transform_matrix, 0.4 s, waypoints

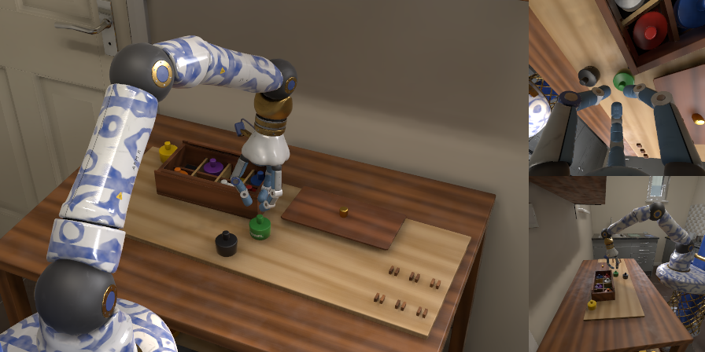R 544 -48 98, -24 7 -97, 50 -85 -18, 22, tips 0 -19 146, 17 10 146, -17 9 147. Base. Camera -532 -594 1050, 72 36 -60, 43 -90 -2
matrix: 0.835 0.495 -0.241 0.544 0.523 -0.849 0.067 -0.048 -0.171 -0.182 -0.968 0.098; gripper: 0.022; thumb: 0.000 -0.019 0.146; index: 0.017 0.010 0.146; middle: -0.017 0.009 0.147
base: 0.000 0.000 0.000

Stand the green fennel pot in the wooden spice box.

matrix: 0.834 0.497 -0.241 0.543 0.524 -0.849 0.062 -0.053 -0.174 -0.178 -0.969 0.082; middle: -0.017 0.009 0.146
base: 0.000 0.001 0.000
